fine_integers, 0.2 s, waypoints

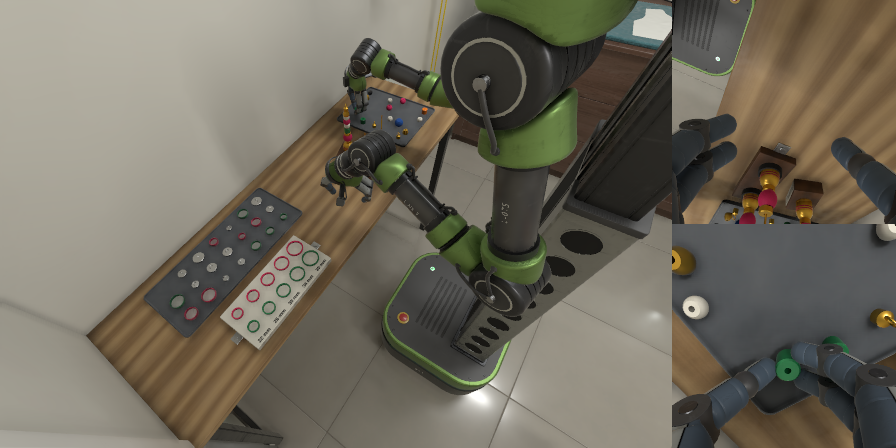R 611 -251 864, 0 0 -100, -88 47 -1, 11, tips 0 -14 146, 12 14 147, -12 14 146. L 376 144 936, 10 -25 -96, 93 37 0, 71, tips 0 45 145, 12 -43 146, -12 -43 147. Base. Camera 29 603 1629, 38 -42 -82, -82 -57 -8
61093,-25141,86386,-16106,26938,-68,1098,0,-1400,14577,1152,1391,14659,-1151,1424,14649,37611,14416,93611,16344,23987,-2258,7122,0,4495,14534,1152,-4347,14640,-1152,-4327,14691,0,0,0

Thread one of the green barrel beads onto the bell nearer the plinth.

59023,-22512,91708,-16693,26586,-57,0,0,-1094,14571,1152,1210,14591,-1151,1237,14581,37587,14434,93616,16345,23987,-2252,7169,0,4462,14525,1152,-4316,14641,-1152,-4321,14683,-1,1,-1
